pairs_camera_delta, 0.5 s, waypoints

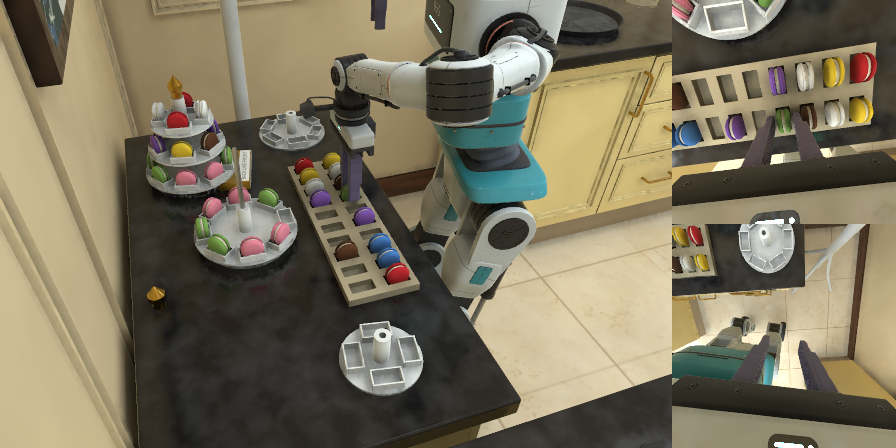R 101 -492 1303, 0 77 64, -10 -63 77, 50. L 30 -72 1135, 1 77 64, -31 -61 73, 31. Base. Camera 707, -1 -77 -64

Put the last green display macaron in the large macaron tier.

R: position x=+0 y=+0 z=+0 | L: position x=+0 y=+0 z=+0 rotation rx=+0.0 ry=-0.1 rz=+0.1 grip=-14
